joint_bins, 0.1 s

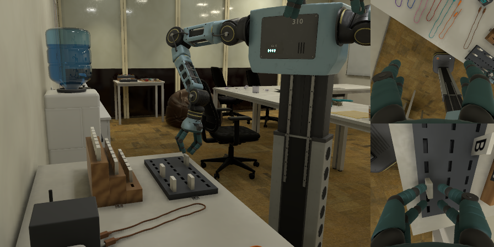R joints -12 91 -58 131 12 -48 112, 209 -361 87, 19 -12 -97, 83 -51 22, 19, tips 19 -18 130, 19 18 131, -19 18 131, -19 -18 131. L joints 138 36 -122 78 -54 98 -57, 503 233 562, 0 0 -100, 0 -100 0, 112, tips 19 66 131, 19 -66 131, -19 -66 131, -19 66 131. Torso joints 822. Base. Camera 1219 461 468, -76 -62 -20, -64 77 1

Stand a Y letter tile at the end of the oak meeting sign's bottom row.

128 123 128 124 127 128 126 43 128 128 128 128 128 128 128 128 128 128 128 128 128 128 128 128 128 128 128 255 128 128 128 128 128 128 128 128 128 128 128 128 128 128 128 128
